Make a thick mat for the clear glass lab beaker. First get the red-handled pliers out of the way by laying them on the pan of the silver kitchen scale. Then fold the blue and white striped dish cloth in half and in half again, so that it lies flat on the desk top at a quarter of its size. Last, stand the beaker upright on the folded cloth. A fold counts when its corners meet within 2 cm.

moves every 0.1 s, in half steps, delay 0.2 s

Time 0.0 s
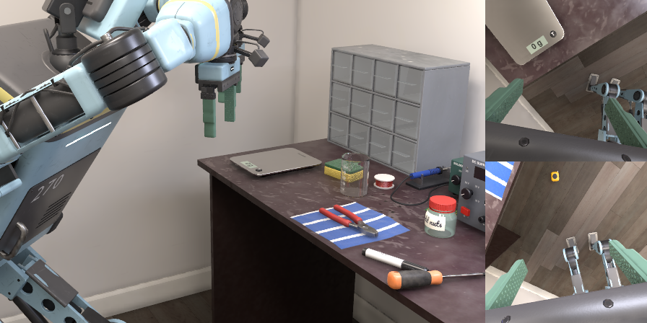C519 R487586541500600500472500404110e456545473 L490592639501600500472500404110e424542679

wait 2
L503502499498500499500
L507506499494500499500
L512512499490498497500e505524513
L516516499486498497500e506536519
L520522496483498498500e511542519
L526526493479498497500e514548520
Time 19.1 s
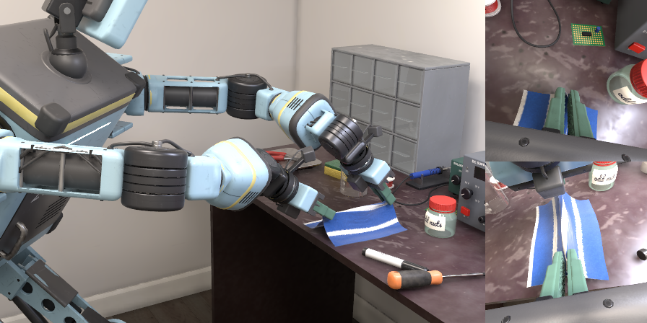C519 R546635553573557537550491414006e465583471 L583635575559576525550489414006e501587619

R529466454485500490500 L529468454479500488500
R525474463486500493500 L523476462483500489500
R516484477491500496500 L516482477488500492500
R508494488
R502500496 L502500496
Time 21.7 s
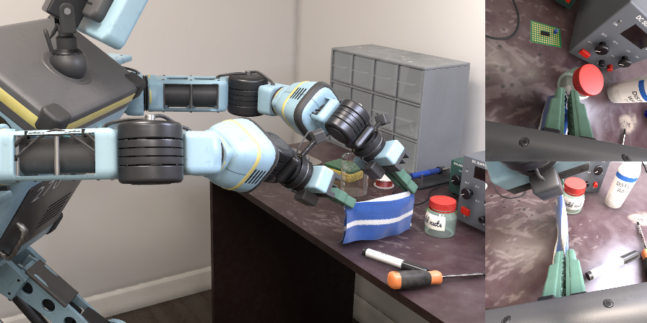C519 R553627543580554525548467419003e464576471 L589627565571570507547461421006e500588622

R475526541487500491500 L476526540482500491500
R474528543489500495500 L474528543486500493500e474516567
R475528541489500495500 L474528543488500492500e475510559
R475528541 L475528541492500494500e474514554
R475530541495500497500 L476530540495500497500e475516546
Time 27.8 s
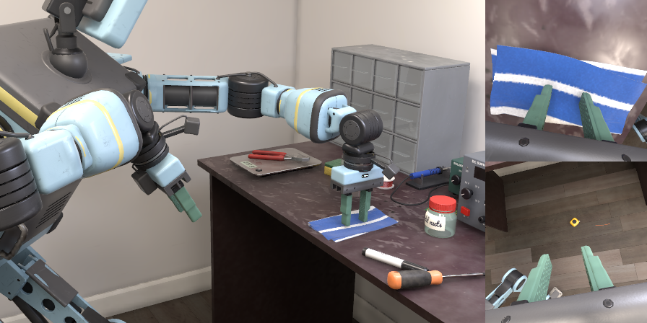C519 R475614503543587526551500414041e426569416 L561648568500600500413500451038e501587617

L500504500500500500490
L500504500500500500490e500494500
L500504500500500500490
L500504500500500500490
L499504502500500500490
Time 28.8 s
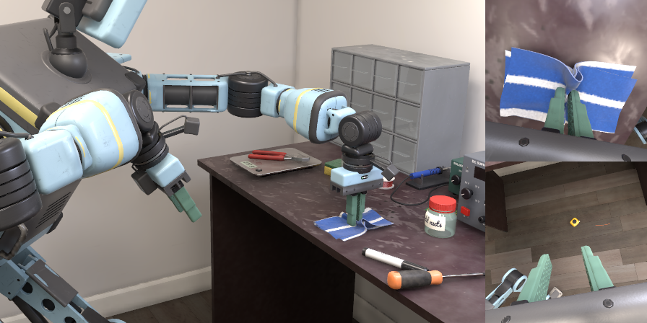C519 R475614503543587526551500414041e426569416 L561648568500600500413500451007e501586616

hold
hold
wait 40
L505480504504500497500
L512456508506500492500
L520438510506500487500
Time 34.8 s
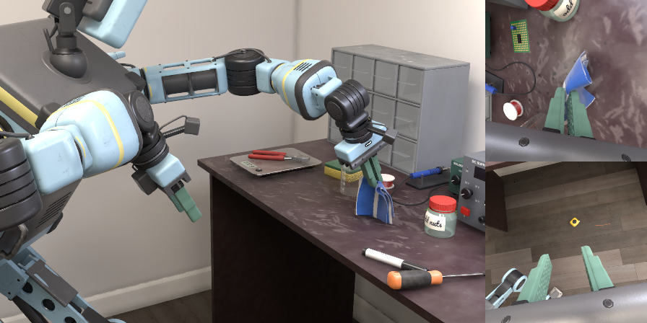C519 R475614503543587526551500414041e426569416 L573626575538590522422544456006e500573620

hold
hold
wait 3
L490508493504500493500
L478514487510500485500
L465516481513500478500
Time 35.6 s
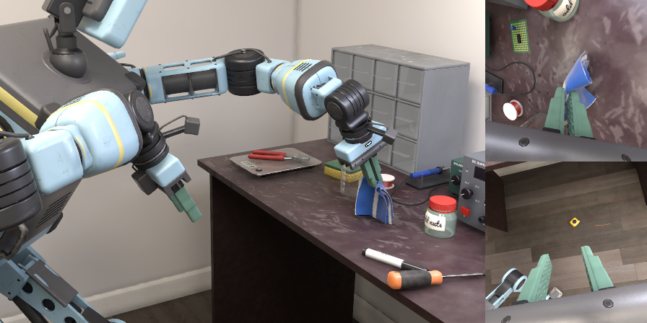C519 R475614503543587526551500414041e426569416 L572627575540589522423546456006e500573621

L460512478515500474500
L458512477516500472500
L458512477516500472500
L456520476513500478495e504500473
L454528475511500481500
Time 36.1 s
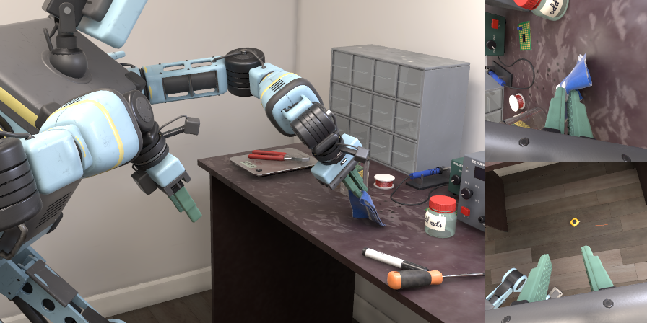C519 R475614503543587526551500414041e426569416 L562631569559573534436568464006e500573620

L456530476508500484500
L456532476506500487500
L459530475505500494500
L460530476504500497500
L463528480
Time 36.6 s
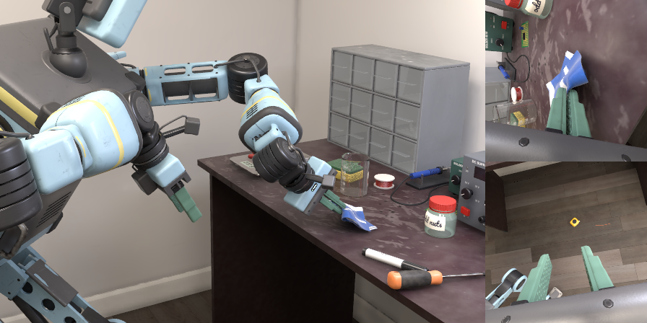C519 R475614503543587526551500414041e426569416 L550638562568562539446579469003e501577612

L469524485500500500519
L481514489
hold
hold
hold
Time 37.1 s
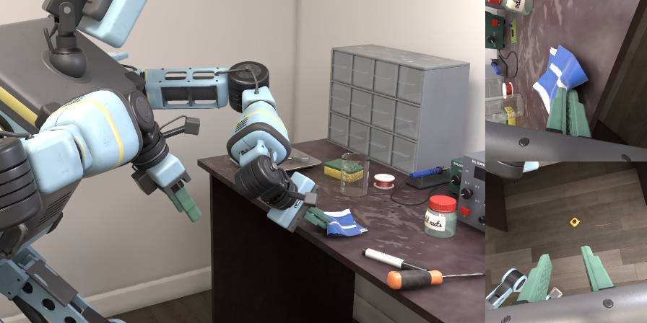C519 R475614503543587526551500414041e426569416 L544643559569561539446579470003e502580608

hold
hold
hold
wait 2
L484490492
L469478485499500502505
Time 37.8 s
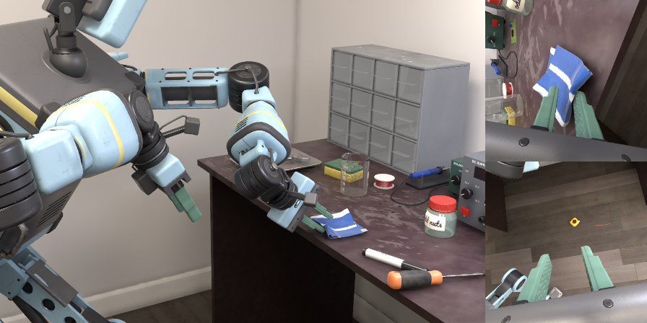C519 R475614503543587526551500414041e426569416 L544643559569562539446579470022e502580608

L469466482492500512500e498472504
L479460488487500522516e497470519
L494458499483500530500
L505466509481500533515
L514470516481500533500
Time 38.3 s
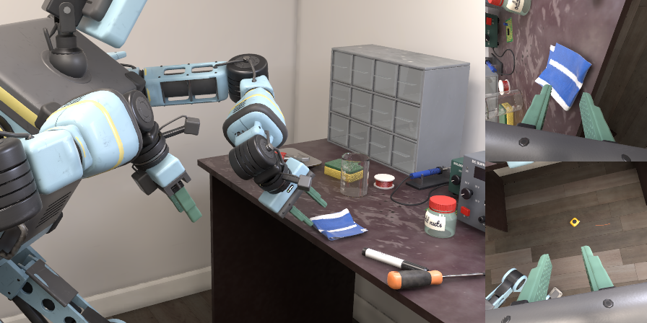C519 R475614503543587526551500414041e426569416 L538635556559574533436568464039e501575612

L518478518481500535515
L522482520481500533500
L523480522481498533515
L523480522481500533500
L523480522481500533515
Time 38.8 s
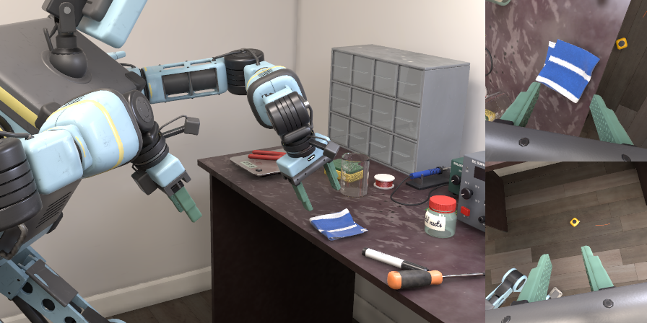C519 R475614503543587526551500414041e426569416 L543628561533593518419537454082e499573623

L523480522481500533500
L521478521482500531508
L516482517485500526500
L512488512491500518500
L505494507496500509500
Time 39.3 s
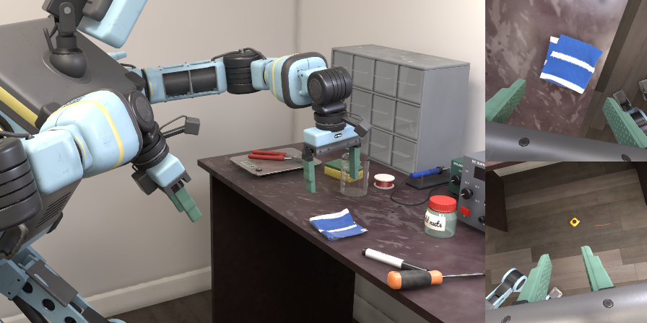C519 R475614503543587526551500414041e426569416 L548623566504600502413505451104e499575626

hold
L500500500
hold
L500500500500498500495
L502504501500490500500
L503506504497480501493e497496505
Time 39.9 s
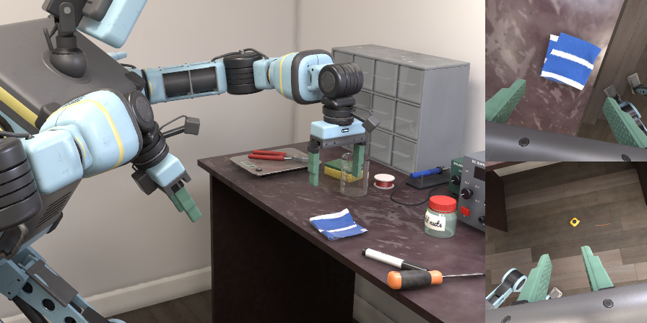C519 R475614503543587526551500414041e426569416 L549622567500600500413500451103e499575626

L505510504497470501500
L505510507495464502492
L504514506495462502500
L505510507496462500492
L504512506497462501500
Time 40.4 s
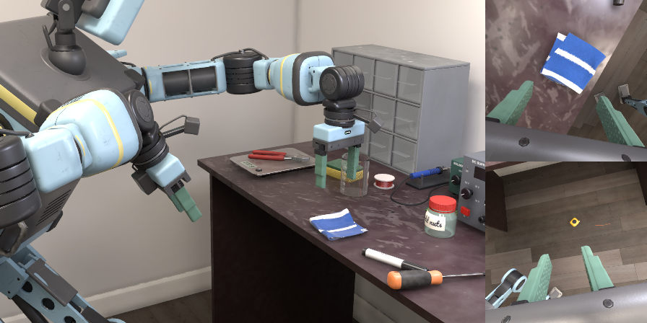C519 R475614503543587526551500414041e426568416 L550624568499600497427497432084e499576627

L504512506495462502492
L505512507495462502500
L505512507495460502492
L506512505495462502500e497498512
L506510505496462500493e500498509
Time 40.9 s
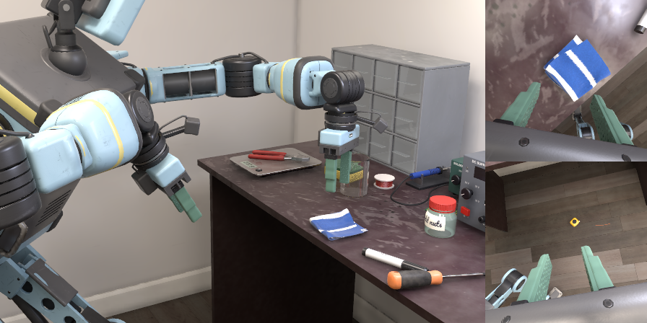C519 R475614503543587526551500414041e426568416 L551627570500600492456493411062e498578630

Re498496499 L505510507497462501500
L504510506496462503492
L505510507495462502500
L505514507495462502492
L506512505496462500500
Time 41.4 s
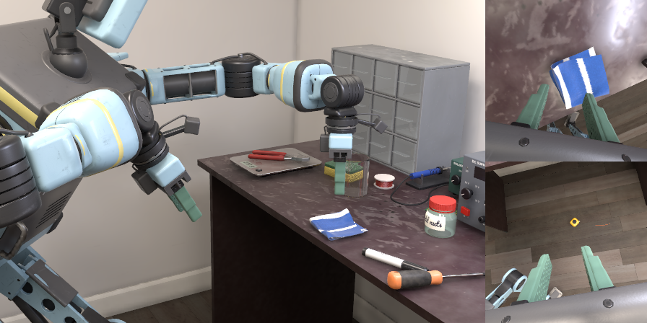C519 R475614503543587526551500414041e426568416 L552630572502599489490489401045e497579633

L506512505496462500492
L504512506495462502500
L504512506495462502493
L505510504496462500500
L505512504496466500500
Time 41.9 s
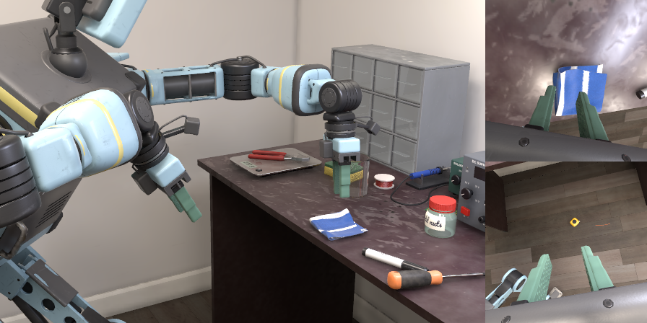C519 R475614503543587526551500414041e426568416 L554633573505599485526484405023e496581636

L503530504494480499500
L503546504494494499500e494516513
L502544501
L503532499498500499500
L501518498
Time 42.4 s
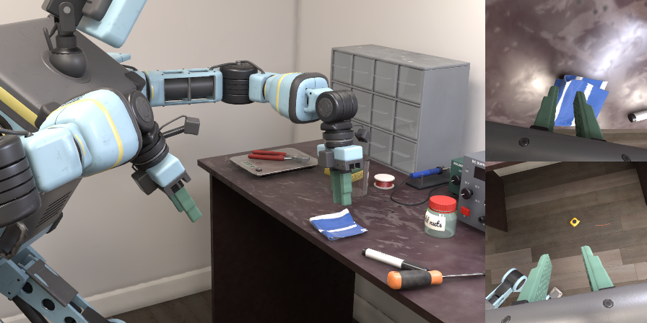C519 R475614503543587526551500414041e426568416 L555641574509598482544480412022e495584638

hold
hold
L500500500500500500478
hold
hold
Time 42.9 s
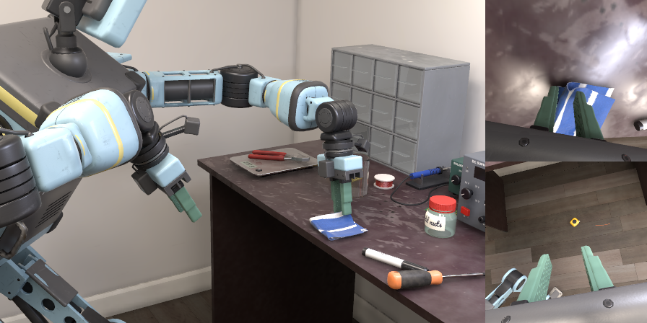C519 R475614503543587526551500414041e426568416 L555644574509598481544479412021e495586638

hold
L498500499498500499500
L500500500493498496500
L499500502486498493500
L499502502479496488500
